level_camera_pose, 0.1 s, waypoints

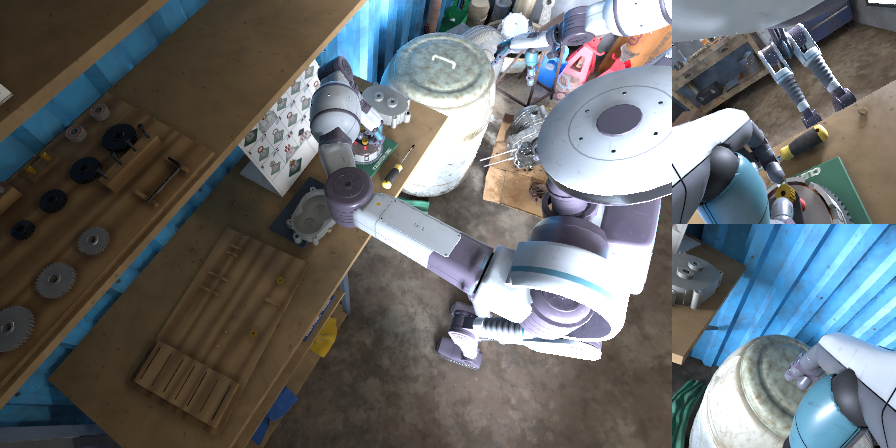R 561 1034 1072, 0 100 0, -68 0 73, 119, tips 21 -14 152, 30 130 154, 6 130 155. L 45 1087 837, 0 100 -1, -88 0 47, 8, tips 23 -38 133, 26 -79 135, 9 -54 91. Base. Camera 1185, -5 90 43, 100 5 0
R640758518500600500432500573119t500500500i500500500m500500500 L511772459500600499412500547008t500500500i500500500m500500500 B500500500

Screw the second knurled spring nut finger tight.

R640758518501600500432500573119 L510772459500600500402500480008t500501500m500500502 B500499500
